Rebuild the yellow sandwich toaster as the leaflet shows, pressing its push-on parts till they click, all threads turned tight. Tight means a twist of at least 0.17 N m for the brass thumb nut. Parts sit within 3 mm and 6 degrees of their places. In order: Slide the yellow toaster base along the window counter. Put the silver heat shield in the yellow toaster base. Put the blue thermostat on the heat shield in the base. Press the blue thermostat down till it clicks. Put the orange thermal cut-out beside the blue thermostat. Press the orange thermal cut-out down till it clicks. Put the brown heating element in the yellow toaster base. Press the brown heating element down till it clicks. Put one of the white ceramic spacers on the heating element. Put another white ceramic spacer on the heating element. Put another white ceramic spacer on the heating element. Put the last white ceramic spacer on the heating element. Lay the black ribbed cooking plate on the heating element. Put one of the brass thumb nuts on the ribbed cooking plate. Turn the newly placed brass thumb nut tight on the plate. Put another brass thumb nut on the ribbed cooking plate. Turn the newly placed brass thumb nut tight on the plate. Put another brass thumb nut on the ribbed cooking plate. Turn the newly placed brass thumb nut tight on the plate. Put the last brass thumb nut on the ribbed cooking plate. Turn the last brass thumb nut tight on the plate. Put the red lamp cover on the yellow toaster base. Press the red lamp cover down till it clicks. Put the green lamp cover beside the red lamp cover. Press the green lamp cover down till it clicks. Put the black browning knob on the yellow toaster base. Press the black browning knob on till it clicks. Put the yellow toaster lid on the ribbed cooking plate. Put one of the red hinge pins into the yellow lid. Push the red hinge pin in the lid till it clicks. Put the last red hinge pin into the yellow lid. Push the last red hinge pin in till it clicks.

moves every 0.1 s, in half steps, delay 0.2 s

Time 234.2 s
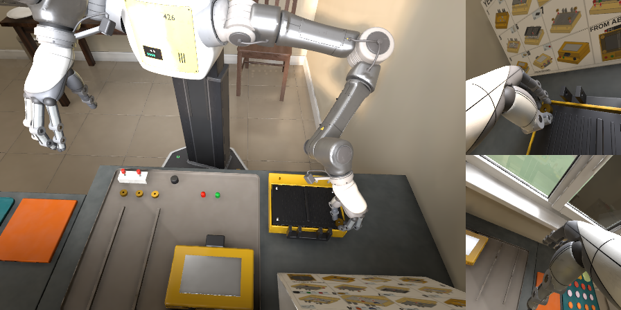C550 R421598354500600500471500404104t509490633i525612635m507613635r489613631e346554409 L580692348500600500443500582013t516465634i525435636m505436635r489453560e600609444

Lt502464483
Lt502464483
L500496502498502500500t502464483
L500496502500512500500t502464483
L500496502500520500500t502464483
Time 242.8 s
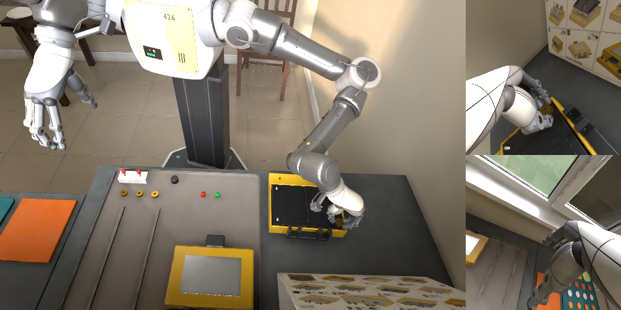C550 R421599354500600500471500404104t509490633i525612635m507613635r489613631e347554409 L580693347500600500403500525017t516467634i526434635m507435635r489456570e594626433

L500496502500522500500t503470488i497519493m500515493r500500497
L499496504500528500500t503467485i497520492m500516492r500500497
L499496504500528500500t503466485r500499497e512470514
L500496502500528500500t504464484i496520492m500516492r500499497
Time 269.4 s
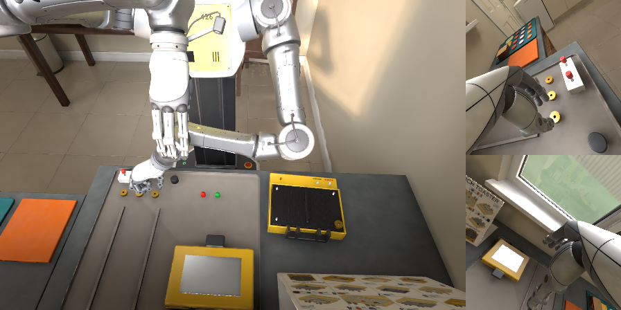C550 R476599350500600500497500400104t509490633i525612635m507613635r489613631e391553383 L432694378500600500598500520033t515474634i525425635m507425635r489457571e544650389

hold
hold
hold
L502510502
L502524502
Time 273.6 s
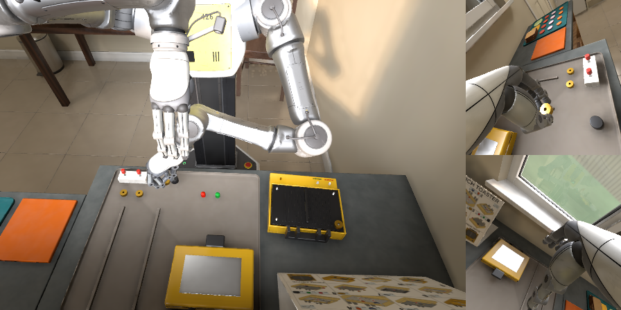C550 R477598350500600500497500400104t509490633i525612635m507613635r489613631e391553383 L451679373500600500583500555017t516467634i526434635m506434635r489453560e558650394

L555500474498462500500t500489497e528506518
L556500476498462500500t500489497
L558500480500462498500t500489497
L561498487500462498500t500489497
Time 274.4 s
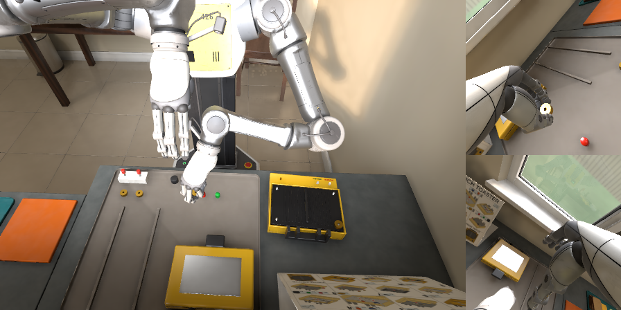C550 R477598350500600500497500400104t509490633i525612635m507613635r489613631e391553383 L476678363500600500540500592017t516467634i526434635m506434635r489453560e570655404

L575500515500462498500t500489497e533510533
L578498522500462498500t500489497e535506536
L581498528500462498500t500489497e536508542
L582500533500462498500t500489497e536510546
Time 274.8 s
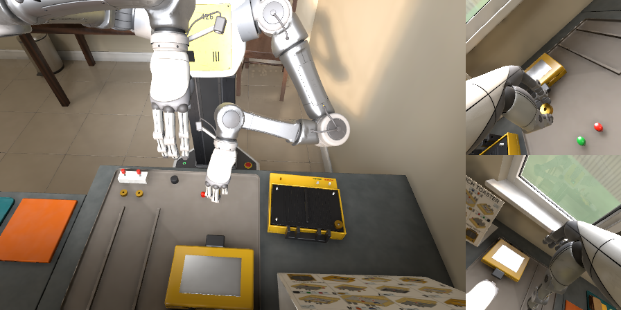C550 R477598350500600500497500400104t509490633i525612635m507613635r489613631e391553383 L490679365499600500516500599017t516467634i526434635m506434635r489453560e576657410

L583500537500462498500t500489497e537510548
L585500537500462498500t500489497e539506552
L588502536500462498500t500489497e523528572
L592506534500464498500t500489497e490566606
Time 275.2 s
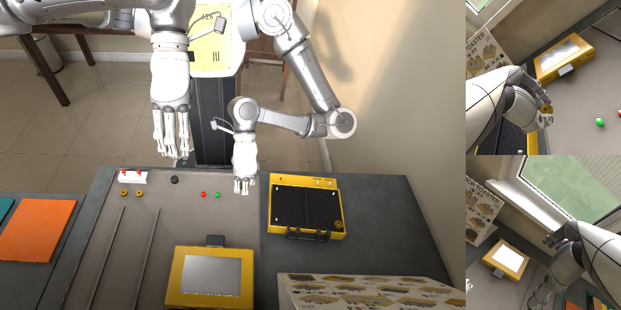C550 R477598350500600500497500400104t509490633i525612635m507613635r489613631e391553383 L508678371499600500488500599017t516467634i526434635m506434635r489453560e584659420

L596516531502468498500t500489497e497556611
L592528522503474496500t500489497
L561540511501484496500t499489497
L528546504t499489497
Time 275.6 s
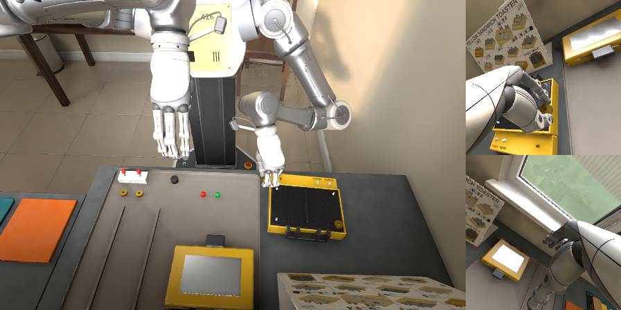C550 R477598350500600500497500400104t509490633i525612635m507613635r489613631e391553383 L528680377498600500462499593017t516467634i526434635m506434635r489453560e587668441

L508530503t499489497
L500508502t499489497
Lt499489497
L498498502t499489497
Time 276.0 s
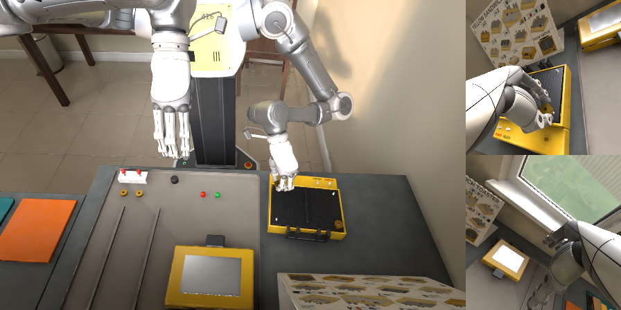C550 R477598350500600500497500400104t509490633i525612635m507613635r489613631e391553383 L537688379500600501456499590017t516467634i526434635m506434635r489453560e592668451

Lt499489497
Lt499489497
L496498501t499489497
Lt499489497
Lt499489497
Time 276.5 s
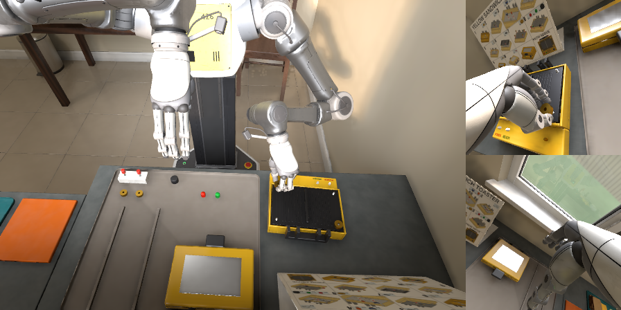C550 R477598350500600500497500400104t509490633i525612635m507613635r489613631e391553383 L537688379500600501456500590017t516467634i526434635m506434635r489453560e592668451

Lt499489497
Lt499489497
Lt499488497
Lt499488497
L500500502t499489497
L500502502t499489497
L500502502t499488497
L498502502t499488497
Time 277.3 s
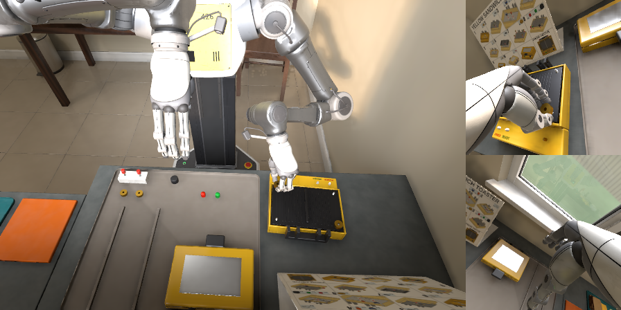C550 R477598350500600500497500400104t509490633i525612635m507613635r489613631e391553383 L536689378500600501456500590017t516467634i526434635m506434635r489453560e592668451

L498504502t499488497
L498504502t499488496m501505498
L498504502t499488496
L498504502t499489496
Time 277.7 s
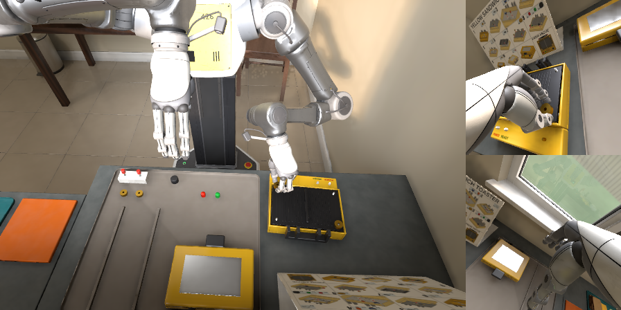C550 R477598350500600500497500400104t509490633i525612635m507613635r489613631e391553383 L536690378500600501456500590016t516467634i526434635m507434635r489453560e592668452

Lt499489497
Lt499489497
Lt499489497
Lt499488497
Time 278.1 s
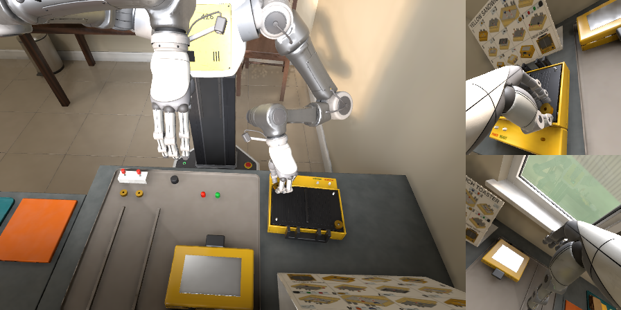C550 R477598350500600500497500400104t509490633i525612635m507613635r489613631e391553383 L536691378500600500456500590017t516467634i526434635m507434635r489453560e592668452

L498500502t498490498i499506499m499504499
L500506502t498491498i499505499
L500508502500526500500t498492498m500503499
L500504502500572500500t498493498e585420525
L500502502500604500500t498493498i499504499r500501501
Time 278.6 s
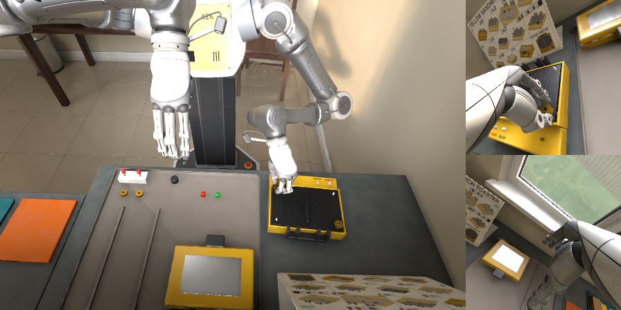C550 R477598350500600500497500400104t509490633i525612635m507613635r489613631e391553383 L536692378500600500458500591017t516466634i526434636m507433635r489453560e592668453

L499500504500616502500t498493498
L497500504500620502500t498493498i499503499r500501502e595338490
L497502504502620502500t498494498
L499500504501612504500t498494498
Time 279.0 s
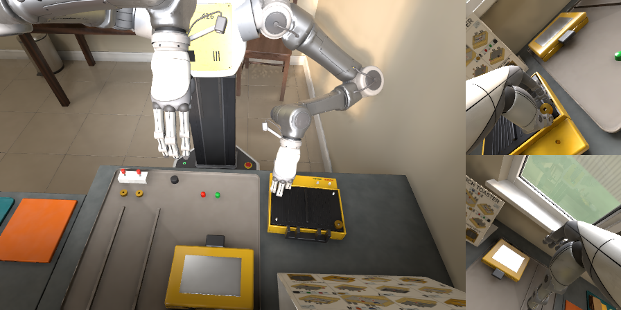C550 R477598350500600500497500400104t509490633i525612635m507613635r489613631e391553383 L536692378502600500531499595017t516467634i526434636m507433635r489454561e611646456

L502496502499600504500t498494499r500500501
L502496500499588504500t499495499i500502500m500503499
L500492500501556504500t500498500i500501500m500501500
L500486500501518504500t500500499i500499500m500499500r500500499
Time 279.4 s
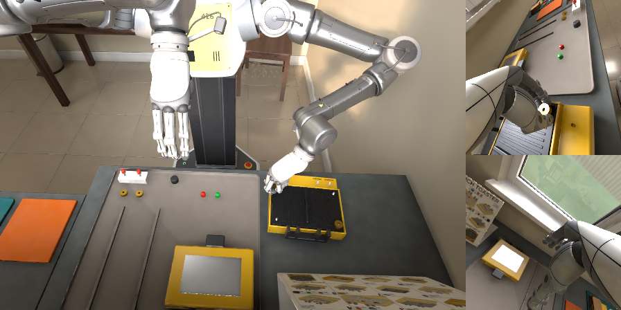C550 R477598350500600500497500400104t509490633i525612635m507613635r489613631e391553383 L536692378501600500590499544017t516467634i525435635m507433635r489454563e621615444

L500484500500472502500t500501500e504528529
L498484502500432500500e507568564
L497488506500410498500t500501500i500500499m500499500e497598572
L497492504498394500500t500503500i500498500m500497500e477630571
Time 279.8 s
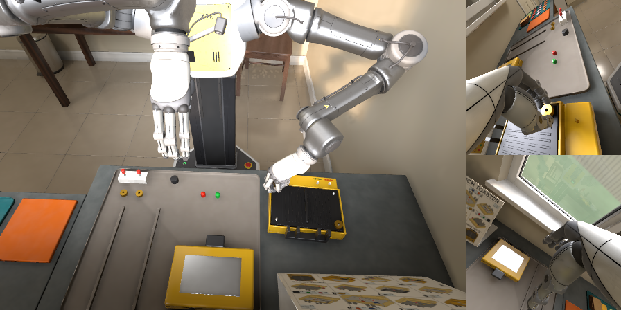C550 R477599350500600500497500400104t509490633i525612635m507613635r489613631e391553383 L536690378500600501586500551021t515469634i525433636m508431636r489454562e622613445

L498498502498384500500t500502500i500497500r500500501e453658558
L498498500498382500500i500496500r500501505
L498498500498382498500i500497500r500501506
L498504502499380496500m499499500r500501506
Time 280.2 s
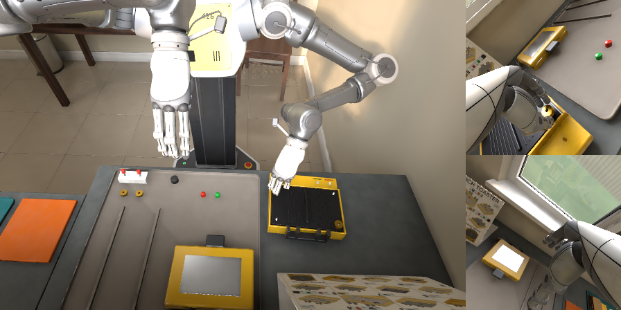C550 R477598350500600500497500400104t509490633i525612635m507613635r489613631e391553383 L536689378499600501533500594025t515471634i525431635m508429636r489454562e618634455

L495508503499400496500t500497500i500503500m499504499r500501505
L495508503499446496500t501495500i500504500m500506499
L497508504i500505500m500505500
L500504502500498498500t501496500i500504500m500499500
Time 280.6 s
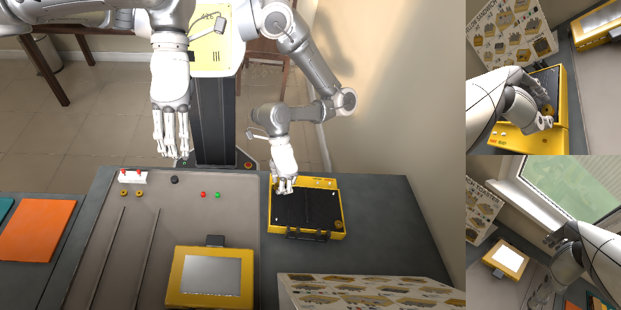C550 R477598349500600500497500400104t509490633i525612635m507613635r489613631e391553383 L536691378499600499457500590021t515468634i525431635m507431635r489456571e593667453

Lt500499500i500501500m500501500
L498500502t500496499i499502499m500503499r500500499
L498500502500516498500t500496499m500502499r500500497e522480501
L498500502500562500500t500495499i500503499m500503499
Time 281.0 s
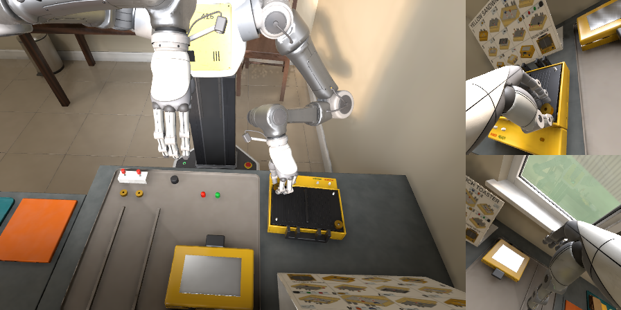C550 R477598350500600500497500400104t509490633i525612635m507613635r489613631e391553383 L537691378500600499456500590019t516467634i526432635m507432635r489456571e592668453

L500500502500600500500r500500497
L500498502500616502500i500501500r500499497e615352515
L500498502500620502500
L498498502502620502500t500495499i499501500
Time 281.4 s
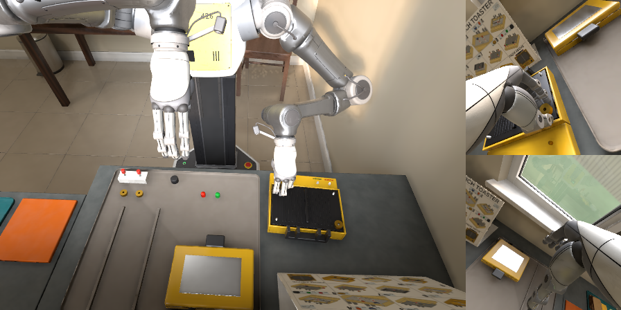C550 R477598350500600500497500400104t509490633i525612635m507613635r489613631e391553383 L536692378501600500505500600018t516467634i526433635m507432635r489456567e605655456

L498498502501614504500t500494498i500502499r500500499
L500496500499600504500t500494498r500500498
L502496498499590504500t500494499i500501500
L500492498499564504500t500497500m500501500r500499500
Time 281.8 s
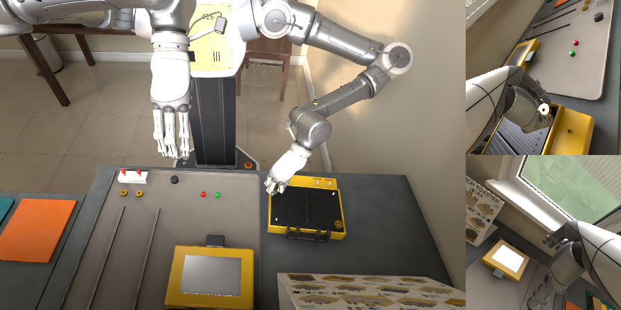C550 R477598350500600500497500400104t509490633i525612635m507613635r489613631e391553383 L536692379501600500584499555018t516467634i526434635m507433635r489455565e622615445

L498490500500530502500t500500501i499500500m499500500r500500501
L498488502502486500500t500501500m500499500e502514512
L498486502502444500500i500499500e507550550
L497486504500420500500t500501500i500499500m500499500e504580569
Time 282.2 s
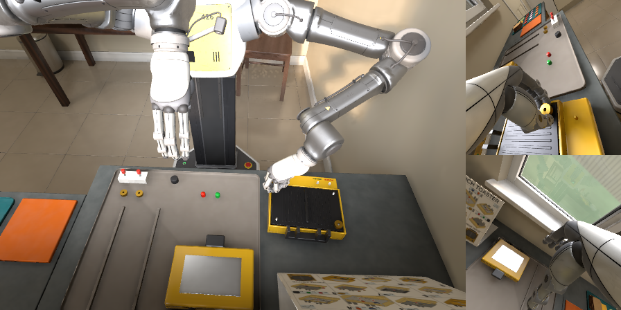C550 R477599350500600500497500400104t509490633i525612635m507613635r489613631e391553383 L537691378500600500595500530020t515468635i525433635m507432636r489455565e621606438

L497492504498402500500t500502500i500498500m500498500
L498496502498388500500t500503500i500497500m500497500r500500502
L498498500496382499500i500497500r500501504
L498498500496380497500r500501505
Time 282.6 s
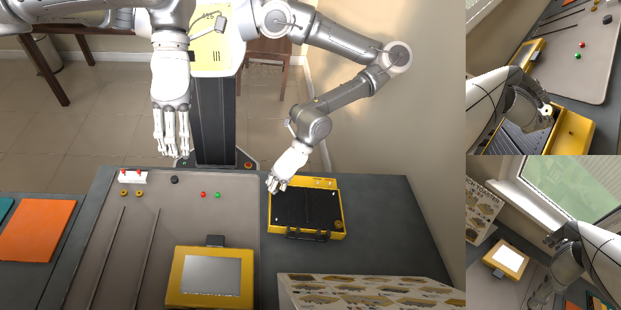C550 R477598350500600500497500400104t509490633i525612635m507613635r489613631e391553383 L537690379500600501560499580023t515470635i525431635m507430636r489455565e621622450

L498502502498380498500
L495506503498388498500t501497500i500501500m500502500r500500503e378636461
L493508503501426496500t501493500i500504500m500505500
L495510503501472496500m500505500r500500501
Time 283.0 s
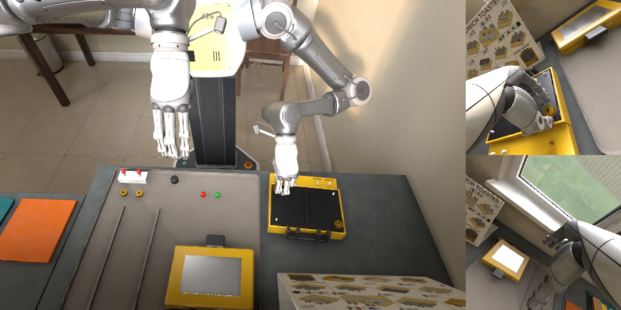C550 R477598350500600500497500400104t509490633i525612635m507613635r489613631e391553383 L537690378498600500477500597027t515471635i525429635m507428636r489456570e605656455

L498506502t501494500i500504500m500506500
Lt500498499i501500500m500501499
Lt501493498i500502499m500502498r500500498
L498500502500504500500m500503498r500500497
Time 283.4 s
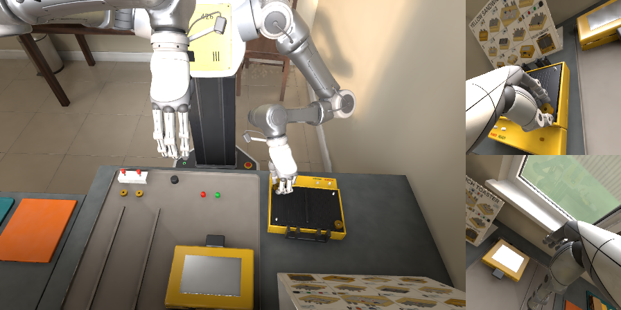C550 R477598350500600500497500400104t509490633i525612635m507613635r489613631e391553383 L537691378500600499456501590018t516467635i525432636m507433636r489456572e594666452

L498500500500542500500t501493498i499503499r500500497
L498500500500588500500t501493498r500500497
L500498502500612500500t501494498i500501500r500500497e614358521
L500498502500618502500t501493498r500500497
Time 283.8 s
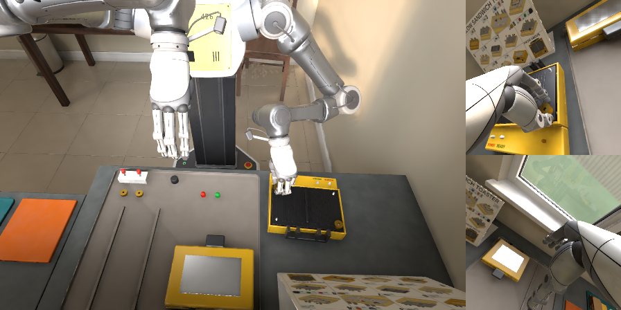C550 R477598350500600500497500400104t509490633i525612635m507613635r489613631e391553383 L536692378501600500486500599018t516467634i525433635m507433635r489456568e604657455

L498498502500620502500t501493499r500499497
L498498502501618504500t501493499
L500498500501606504500t501493499
L500496498499592504500
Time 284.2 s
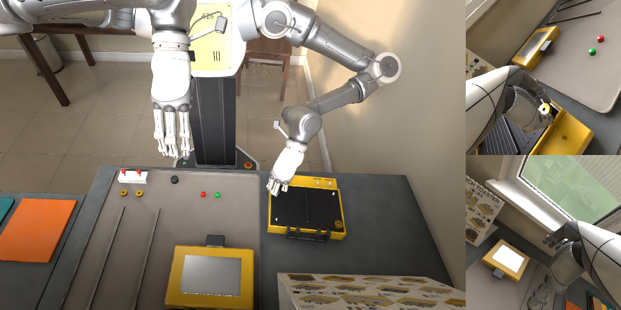C550 R477598350500600500497500400104t509490633i525612635m507613635r489613631e391553383 L536692379501600500568499574018t516466634i526433635m507432635r489455564e621623450

L500494498499576504500t500495499m500502500
L500492500499544504500t500499500m500501500
L498490500500506502500t500501500i500499500m500499500e499494494
L498488502502460500500e506538537
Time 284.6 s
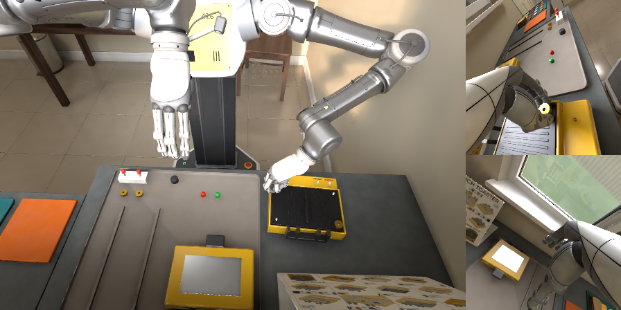C550 R477598350500600500497500400104t509490633i525612635m507613635r489613631e391553383 L537692378500600500595500531018t516467635i526433635m507432636r489455564e621607438

L497486504502428500500i500499500e507570564
L497488506500408500500t500500499i500498500m500498500
L495494503498394498500t500503500i500497500m500497500
L496496499498384498500r500501503
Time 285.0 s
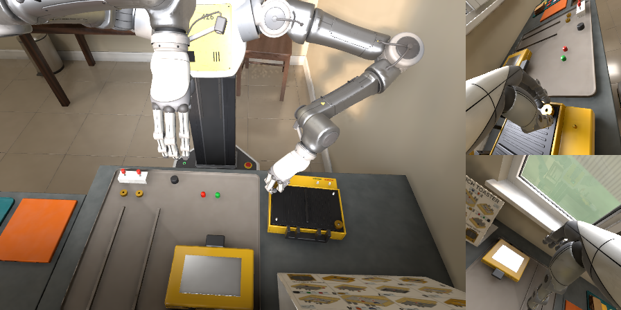C550 R477598350500600500497500400104t509490633i525612635m507613635r489613631e391553383 L536690379499600501574500568021t515468635i526431635m507431636r489455564e622618448

L498498498496380499500r500501505
L498500500496380497500t500501500r500501505
L497506504498380498500r500500504
L495508505500408498500t501495500i500502501m500504500r500500503e396610466
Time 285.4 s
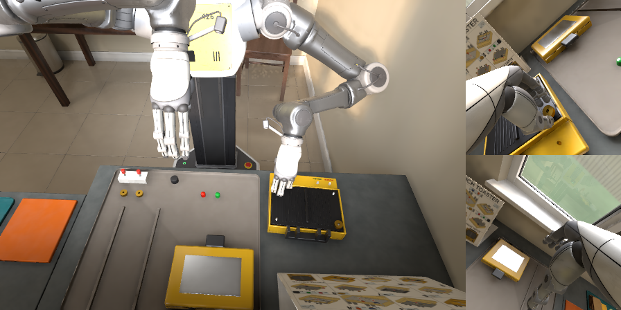C550 R477598350500600500497500400104t509490633i525612635m507613635r489613631e391553383 L537690378499600500507500600026t515471635i526429635m507428636r489456568e614642455

L495510503501456496500t501494500i500504501m500506500
L498506502t501494500i500505500m500506500
Lt500499500i500507500m500501500
Lt500498499i500503499m500502499
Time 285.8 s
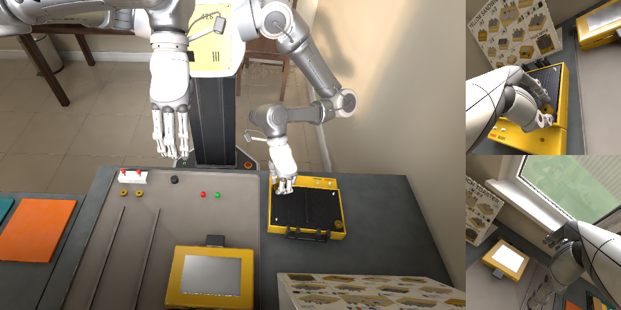C550 R477598350500600500497500400104t509490633i525612635m507613635r489613631e391553383 L536691378499600499456500590020t516467635i526431636m507432636r489456571e595665452

L498500502t501494498i499504499m499504498r500500499
Lt501492498m499505498r500500497
L498500502500498500500t501493499m500504499
Lt501494499m500503499r500500497
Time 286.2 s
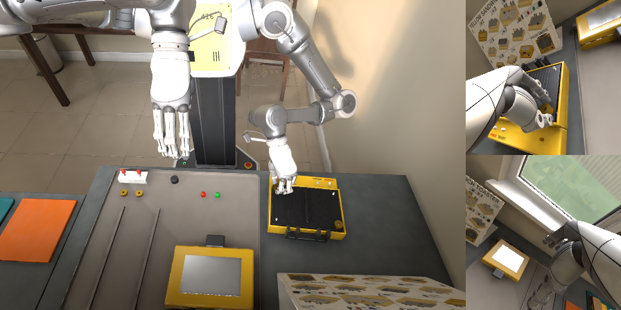C550 R477598350500600500497500400104t509490633i525612635m507613635r489613631e391553383 L536692378500600500456500590018t516467634i526433636m506433635r489456570e595665451

Lr500500497
Le487514508
Lt501493498m500504499r500499497e462538527
Lt501493498e439556539
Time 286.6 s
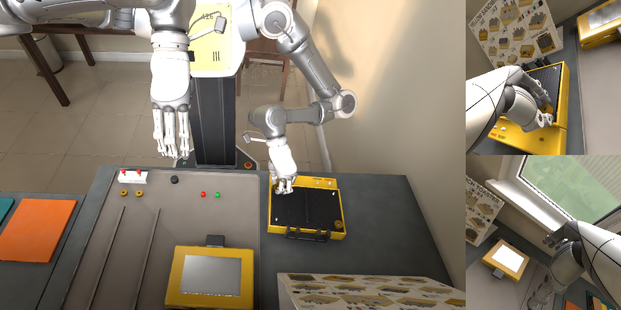C550 R477598350500600500497500400104t509490633i525612635m507613635r489613631e391553383 L536692378500600500456500590017t516467635i526433636m507433636r489456567e593667452

Lt500493498r500499498e427562541
Lt500493499e419558538
Le416554536
Le412548533
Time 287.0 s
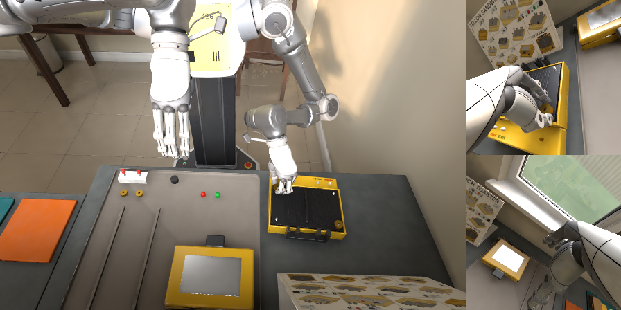C550 R477598350500600500497500400104t509490633i525612635m507613635r489613631e391553383 L536692378500600500456500590017t516467634i526433636m507433636r489455564e583676458

Le436532523
Lt500493498m500503499
hold
hold
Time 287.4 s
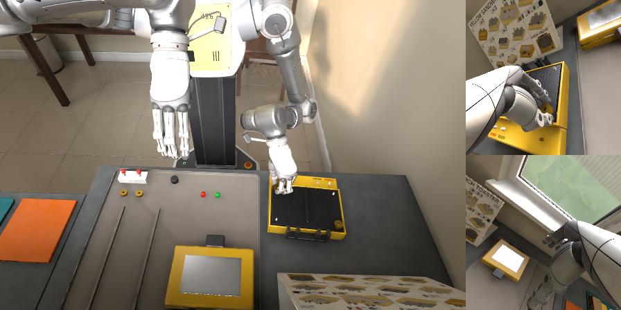C550 R477598350500600500497500400104t509490633i525612635m507613635r489613631e391553383 L536692378500600500455500590017t516466635i526433636m507433636r489455564e567685465

L500500502500548500500
L500500502500596500500
L500498502500616500500t500493498
L500500502500618502500t500493498
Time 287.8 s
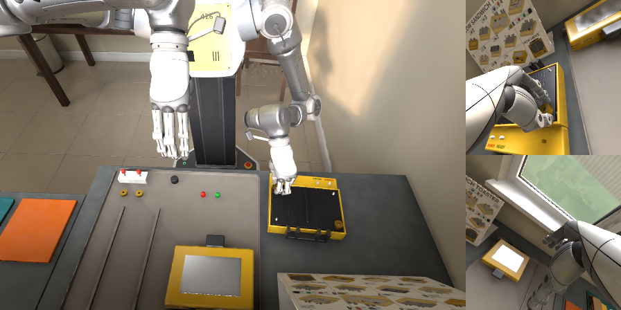C550 R477598350500600500497500400104t509490633i525612635m507613635r489613631e391553383 L536692378501600500488500599017t516467635i526434636m507433636r489455564e579679468

L500500502499620504500t500493498
L500498502499618504500t500493499
L500498502499618504500t500493499e595358421
L500496500499608504500t500495499m500503499
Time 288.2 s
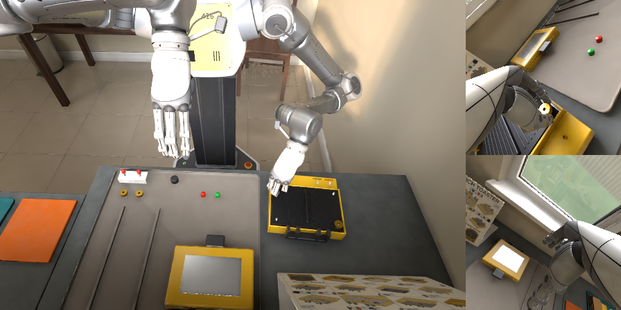C550 R477598350500600500497500400104t509490633i525612635m507613635r489613631e391553383 L536692378501600500561499579017t516466634i526434636m507432636r489455564e602661467

L498492500499568504500t500498500i500501500m500501500
L498490500500518502500t500500499i500499500m500499500
L500486502500458500500t500500499e491526531
L498484502500410500500t500500499i500498500m500499500e469574568
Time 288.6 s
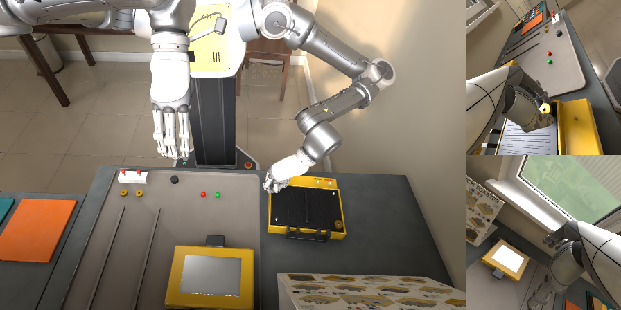C550 R477599349500600500497500400104t509490633i525612635m507613635r489613631e391553383 L536692378500600500595500530019t515468635i526434636m507432636r489455564e616637452

L497486504500386502500t500501500m500499500e436616575
L498492502498382500500t499503500i500497500m500497500e404638560
L498498500498380498500t499503500i500495499m500496499r500501502
L498498500498380498500r500501504
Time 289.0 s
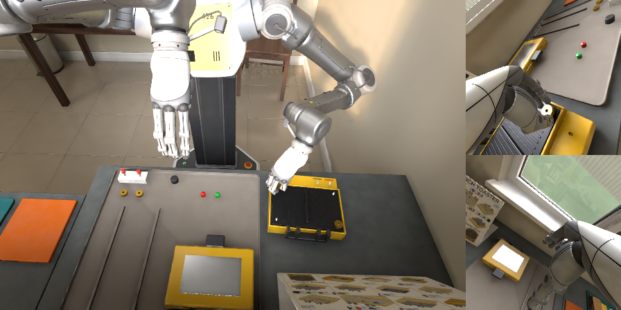C550 R477598350500600500497500400104t509490633i525612635m507613635r489613631e391553383 L537690379499600501549500587022t515469634i526431636m507430636r489455564e604658466

L496502501498380498500i500498500m500499500r500501505
L496506501498390498500t500497500i500502500m500502500r500501506
L495508503500430498500t501495500i500505500m500505500
L495510503t501495500i500506500m500506500r500500502
